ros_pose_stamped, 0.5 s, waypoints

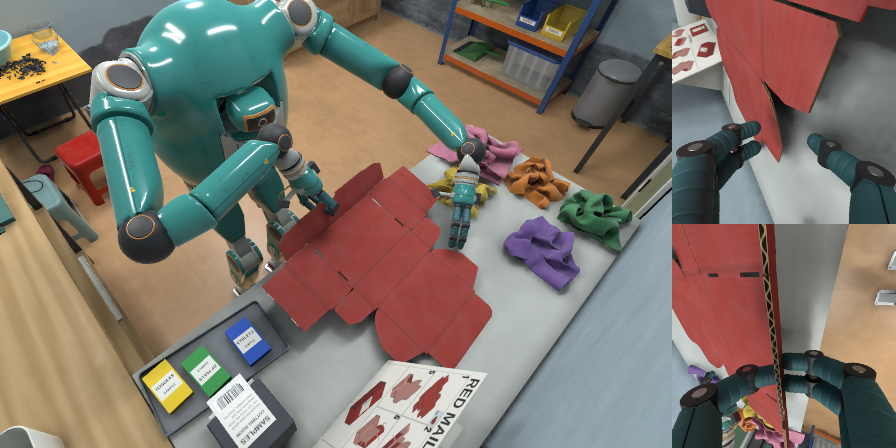R 406 -13 908, 37 27 -89, -92 -2 -39, 0, tips 0 -10 129, 12 4 130, -12 4 130. L 663 197 827, 41 -68 -61, -27 55 -79, 48, tips 0 33 145, 12 -32 147, -12 -32 147. Base. Camera 823 -435 1633, -41 45 -79, 72 69 2
right_pose: {position: {x: 0.4061, y: -0.0128, z: 0.9081}, orientation: {x: -0.713, y: 0.661, z: -0.046, w: 0.230}}
right_gripper: {position: 0.0000}
right_thumb: {thumb_x: 0.0000, thumb_y: -0.0105, thumb_z: 0.1288}
right_index: {index_x: 0.0115, index_y: 0.0043, index_z: 0.1304}
right_middle: {middle_x: -0.0115, middle_y: 0.0044, middle_z: 0.1304}
left_pose: {position: {x: 0.6628, y: 0.1970, z: 0.8271}, orientation: {x: -0.217, y: 0.870, z: -0.421, w: 0.133}}
left_gripper: {position: 0.0481}
left_thumb: {thumb_x: 0.0000, thumb_y: 0.0331, thumb_z: 0.1454}
left_index: {index_x: 0.0115, index_y: -0.0322, index_z: 0.1469}
left_middle: {middle_x: -0.0115, middle_y: -0.0319, middle_z: 0.1468}
base: {forward: 0.0000, left: 0.0000, turn_left: 0.000}

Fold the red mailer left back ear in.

right_pose: {position: {x: 0.4061, y: -0.0128, z: 0.9077}, orientation: {x: -0.711, y: 0.665, z: -0.042, w: 0.226}}
right_thumb: {thumb_x: 0.0000, thumb_y: 0.0003, thumb_z: 0.1208}
right_index: {index_x: 0.0115, index_y: -0.0052, index_z: 0.1249}
right_middle: {middle_x: -0.0115, middle_y: -0.0052, middle_z: 0.1249}
left_pose: {position: {x: 0.6638, y: 0.1757, z: 0.8268}, orientation: {x: -0.215, y: 0.873, z: -0.420, w: 0.129}}
left_gripper: {position: 0.0203}
left_thumb: {thumb_x: 0.0000, thumb_y: 0.0186, thumb_z: 0.1455}
left_index: {index_x: 0.0115, index_y: -0.0164, index_z: 0.1470}
left_middle: {middle_x: -0.0115, middle_y: -0.0167, middle_z: 0.1468}
base: {forward: -0.0004, left: -0.0003, turn_left: 0.000}
